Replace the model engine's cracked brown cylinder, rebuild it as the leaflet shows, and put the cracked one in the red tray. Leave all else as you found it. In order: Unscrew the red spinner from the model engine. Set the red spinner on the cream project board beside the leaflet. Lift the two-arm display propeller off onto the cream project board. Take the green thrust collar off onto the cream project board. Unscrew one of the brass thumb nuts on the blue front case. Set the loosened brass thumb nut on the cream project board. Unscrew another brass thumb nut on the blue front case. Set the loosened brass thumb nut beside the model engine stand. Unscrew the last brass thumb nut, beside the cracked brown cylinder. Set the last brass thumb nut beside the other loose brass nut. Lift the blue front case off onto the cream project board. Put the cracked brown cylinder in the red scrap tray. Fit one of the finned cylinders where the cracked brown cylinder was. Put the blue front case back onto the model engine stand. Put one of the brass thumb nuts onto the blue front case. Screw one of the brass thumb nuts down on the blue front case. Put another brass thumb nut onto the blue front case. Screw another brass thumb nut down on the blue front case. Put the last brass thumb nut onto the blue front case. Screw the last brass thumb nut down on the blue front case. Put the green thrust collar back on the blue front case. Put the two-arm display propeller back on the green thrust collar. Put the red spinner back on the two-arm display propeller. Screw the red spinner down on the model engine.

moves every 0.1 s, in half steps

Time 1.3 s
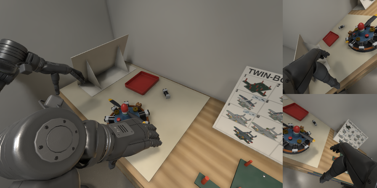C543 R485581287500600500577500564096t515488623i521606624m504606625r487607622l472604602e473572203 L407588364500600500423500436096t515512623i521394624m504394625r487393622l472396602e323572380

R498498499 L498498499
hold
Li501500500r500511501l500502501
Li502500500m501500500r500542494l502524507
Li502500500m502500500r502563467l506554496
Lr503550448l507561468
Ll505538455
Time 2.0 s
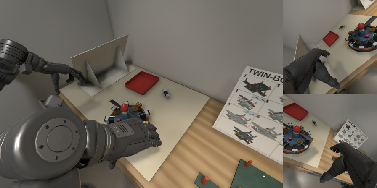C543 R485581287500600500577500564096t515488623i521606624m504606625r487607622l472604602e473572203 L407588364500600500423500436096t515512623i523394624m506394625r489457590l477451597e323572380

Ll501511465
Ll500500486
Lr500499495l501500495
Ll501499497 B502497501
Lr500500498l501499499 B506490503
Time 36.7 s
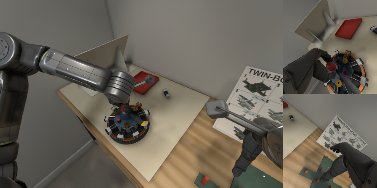C543 R553581284500600500566500575096t515488623i521606624m504606625r487607622l472604602e553572199 L471603342500600500534500406038t515479624i524427626m507427625r490459566l478461558e404534333

L496498499500610500500l501500501e403522533
L497498500500610500500
L497498500500610500500
L496500499500610500500e402564534
L496498499500606500500
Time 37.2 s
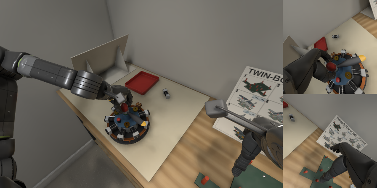C543 R553581284500600500566500575096t515488623i521606624m504606625r487607622l472604602e553572199 L470603342500600500442500419038t515479624i524427626m507427625r490459566l479461559e379544341

L498498499498602499500
L498500499498598499500
L500498500500596500500
L500498500500596500500e493576528
L500498500500598500500e515582532
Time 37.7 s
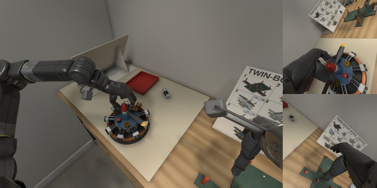C543 R553581284500600500567500575096t515488623i521606624m504606625r487607622l472604602e553572199 L470603342500600501400500492038t515479624i524427626m507427625r490459566l479461559e369561347

L497502500500600500500t500495500i499507499m500505500
L497498500500606500500
L500498497500602500500t500495500i500506500m500505500
L500498497500584500500t500496500i500504500m500505500
L500498497500544500500t500501500i500499500m500505500
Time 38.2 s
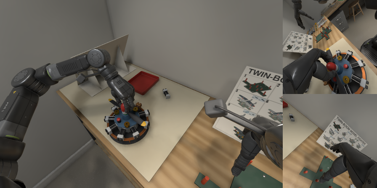C543 R553581284500600500567500575096t515488623i521606624m504606625r487607622l472604602e553572199 L470603342500600500428500569027t515475625i524433626m507433625r490459566l479461559e381572352

L498498499500496500500t500499500i500501500m499500500
L497498498501450498500t500493498i500504499m500501499r500500499e464490494
L496498499501416498500t501487497i499507498m500503498r500500497l500500497
L497498498500398500500t502490498i499505499e440474483
L498496499500396500500t503491498i499506499m500505499r500500497l501500497
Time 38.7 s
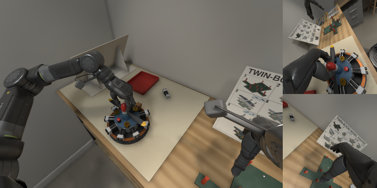C543 R552581284500600500566500575096t515488623i521606624m504606625r487607622l472604602e553572199 L470603342500600500405500532024t514473624i524434625m507434625r490460564l479461557e372569350

L500496497501400498500t503489497i499507498m499506498r500500497l501499498
L500496497501400498500t503488497i499508498l501499498
L500496497500400500500t504487497i499508498m500507498r500500497l500500498e514454488
L500496497500398500500m500506498l500500498
L500496497501394498500r500499497l500500498
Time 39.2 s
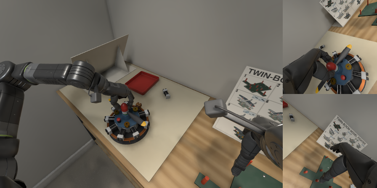C543 R553582284500600500567500575096t515488623i521606624m504606625r487607622l472604602e553572199 L470603342500600499415499448024t514473624i524434625m506434625r490460560l479460554e372559347

L500496497503390500500l500499498e580438486
L500496497502388501500
L501496498502388501500r500499498l500499499e605438473
L501496498502386501500
L500496497502388501500e604452462
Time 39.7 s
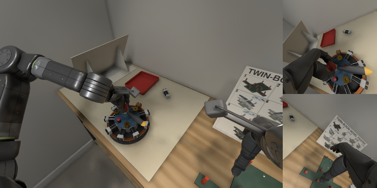C543 R553581284500600500566500575096t515488623i521606624m504606625r487607622l472604602e553572199 L470603342500600499494500400024t515473624i524434626m506435625r490458557l478459552e394545343

L500498497502388501500r499499499e596446449
L498496499502388501500e587450444
L498496499500390500500t503489497i499507498m500504498e583460443
L500496500500408500500t501496499i499503499m500502499r501500500e563478458
L500496500500434500500t500501500i500499500m500499500
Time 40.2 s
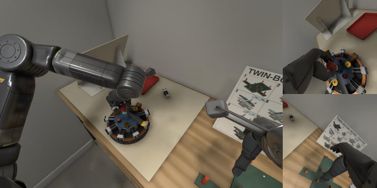C543 R553581284500600500567500575096t515488623i521606624m504606625r487607622l472604602e553572199 L470603342500600500572500431024t515473624i524434626m506434625r489457556l478459551e414535331

L497496500500480500500i500499500m500499500
L497498500500526500500t500502500i500498500m500499500
L496498499500570500500t501502500i500498500m500498500
L497498498500596500500t500505500i500494500m500495500r500501501l500500501e440490514
L497496500500608500500t500504500i500496500m500494500r500503503
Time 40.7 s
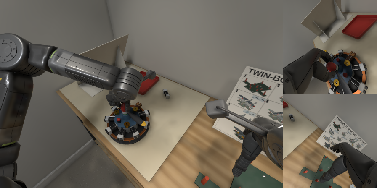C543 R553581284500600500567500575096t515488623i521606624m504606625r487607622l472604602e553572199 L470603342500600500563500422030t515476624i524431626m506431625r491458556l478458551e409534332

L497498500500610500500m500496500r499502506l501502505
L497500500500610500500m500499500l500501503e403522533
L497498500501610498500r500500503
L498498499500610500500t501500500r500500502l500500502
L497498498500610500500r500500502e400560533
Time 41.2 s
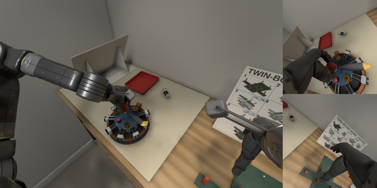C543 R553581284500600500566500575096t515488623i521606624m504606625r487607622l472604602e553572199 L471603342500600500462500408037t515479624i524427626m506427625r490460563l478460556e385541340

L497498500500608500500r500500502
L497498500498606499500r500500502l500500502
L497498500498602499500r500500502e445560518
L497500500498598499500
L500498500500596500500e490568525
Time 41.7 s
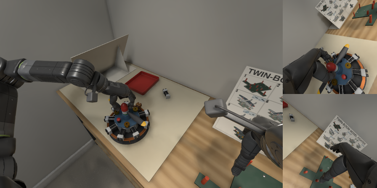C543 R552581284500600500566500575096t515488623i521606624m504606625r487607622l472604602e553572199 L470603342500600500404500473037t515479624i524427626m506427625r490460566l478460559e368556345

L500500500500598500500l501501501e516588535
L500500500500600500500t500496500i500506500m500504500
L497500500500606500500m500505500
L500498497501602498500t500496500i500506500m500505500
L500498497498586499500t500496500i500506500m500505500
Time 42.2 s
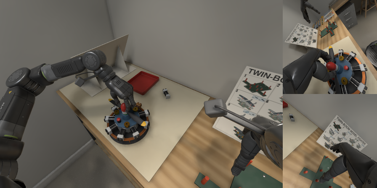C543 R552581284500600500567500575096t515488623i521606624m504606625r487607622l472604602e553572199 L470603342500600500418500557029t515476624i524433626m506432625r490460566l479461560e377571352

L500496497500558500500i499502499m500505500
L497498498500528500500t500501500m500505500
L497498498t500496499i499505499m500501499
L496498499500502500500t500491498i499508499m500502499r500500498l500500498
Lt500487497i499508498m500503498r500500497
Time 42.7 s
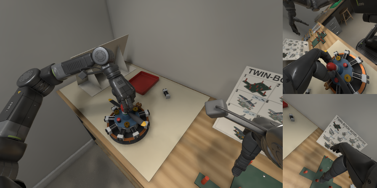C543 R553581284500600500567500575096t515488623i521606624m504606625r487607622l472604602e553572199 L470603342500600499436501577025t515475624i524435626m506434625r490460566l479461559e383572353

L498498499t501487497i499508498m500505498r500500497l501500497
L498498499500498500500t501487497i499509498m500506498r500500497
L498496499501482498500m500506498r500500497l501499497
L497496500503460500500r500500497
L497496500502430501500t502490498i499506498m500503499r500500497l500500498e451486492
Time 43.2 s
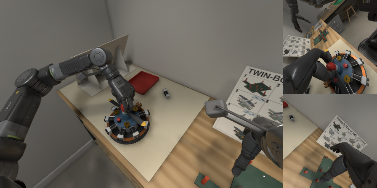C543 R553581284500600500567500575096t515488623i521606624m504606625r487607622l472604602e553572199 L470603342500600500427500568024t514474624i524435626m506435625r490460561l479460555e380572353

L499496502500406500500i499507498m500504498r500499497l500500498
L497496500500396500500t503489497l500500498
L498496499501398498500t503487497i499509498m500506498r500499498l500499498e461464482
L498496499501400498500
L498496499501400498500r499499499l500499499
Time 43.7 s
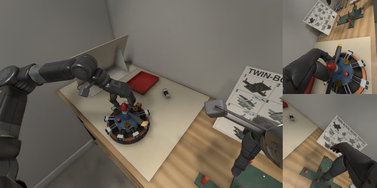C543 R553581284500600500566500575096t515488623i521606624m504606625r487607622l472604602e553572199 L470603342500600500400500491024t514473624i525435626m506435625r490459557l479459552e369565349

L498496499500398500500t503489497l500499499
L498496499500398500500t503487497i498509497r500499499
L500496497500394500500r500499499e564440490
L500494497500390500500t502489497m500505498r500498499
L500494497500388500500t502491498i498507498m500504498e596436479
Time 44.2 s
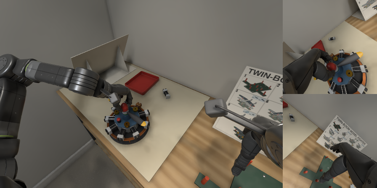C543 R553581284500600500566500575096t515488623i521606624m504606625r487607622l472604602e553572199 L470603342500600500446500416024t515474624i525435626m506435625r490458556l478458551e381553346

L500494497500388500500t503489497i498508498
L500492497500386500500t503487497m499505498e604452468
L500494497500386500500t503486497i498509498e598444453
L500492497500388500500e591438439
L498490499500388500500e585450440
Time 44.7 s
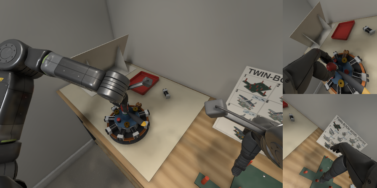C543 R553581284500600500566500575096t515488623i521606624m504606625r487607622l472604602e553572199 L470602342500600500540500408024t515474624i524435626m506435625r490457556l478458551e405539337

L498490499500396500500i499509497e571470452
L498490499500416500500e556488468
L498492499498444499500e535494479
L498498499498472499500e519498489
Lt502488497m500504499
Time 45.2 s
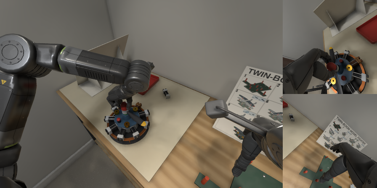C543 R553581284500600500567500575096t515488623i521606624m504606625r487607622l472604602e553572199 L470601342500600500586500449023t515473624i524435626m505435625r490457556l478458551e417534329

Lt502491498i499507498m501502499
L498500499
L498500499500500500500
Li498508498m500503499
L497494500
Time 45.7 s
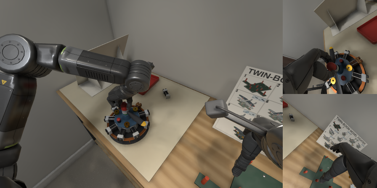C543 R553581284500600500567500575096t515488623i521606624m504606625r487607622l472604602e553572199 L470601342500600500587500450024t515473624i525434626m506435625r490457556l478458551e417534329

L497484500
L496476505500504500500
L490478515500510500500
L480488532500518500500
L469500552500530500500
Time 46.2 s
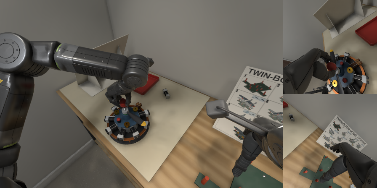C543 R553581284500600500567500575096t515488623i521606624m504606625r487607622l472604602e553572199 L469597345500600500583500444024t516474624i524434626m506435625r490457556l478458551e414534329

L463512570500540500500
L457522581500548500500e428514533
L456528585501552498500t502490497e423520533
L456532585501552498500t502488497i499509498m500504499e416534538
L456534585500552500500t502486496i499510497e412556547
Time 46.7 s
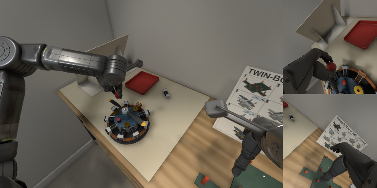C543 R553581284500600500566500575096t515488623i521606624m504606625r487607622l472604602e553572199 L459603365500600500554500416024t516474624i524434626m506435625r490457556l478458551e396538338

L455538587500552500500e409576551
L456538585501550498500e408580542
L454542584501550498500m500505498e411582532
L456542582503550500500
L458546582503550500500
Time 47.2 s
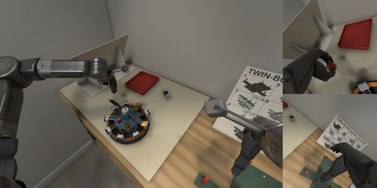C543 R552581284500600500567500575096t515488623i521606624m504606625r487607622l472604602e553572199 L449613385500600499516499401023t516473624i525435626m506435625r490457556l478458551e373557347

L460546580501550498500e437568506
L459548577500548500500
L460550573500544500500
L470544560501536498500
L479540542501526498500
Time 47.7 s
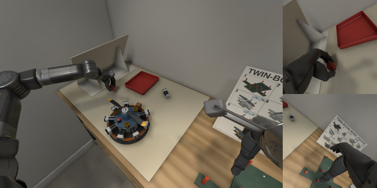C543 R552581284500600500566500575096t515488623i521606624m504606625r487607622l472604602e554572199 L438627406499600500473500404023t516473624i525435626m506435624r490457556l478458551e360571347

L490534523501516498500
L495528509
L499518502t501491498i498507498m500502500
L500510500t501495499i499504499m500501500
Lt500499500i500501500m500501500
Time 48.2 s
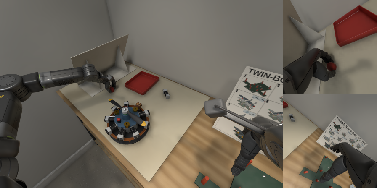C543 R552581284500600500567500575096t515488623i521606624m504606625r487607622l472604602e553572199 L437634410500600500466500406024t516474624i525435626m506435625r490457556l478458551e360574348

Lt500501500i500499500m500500499
Lt500501500i500498500m500498500
Lt500501500i500498500m500497500
L500498497t500502500i500497500m500497500
Lt500507500i500491500m500493500r500502502l500501502
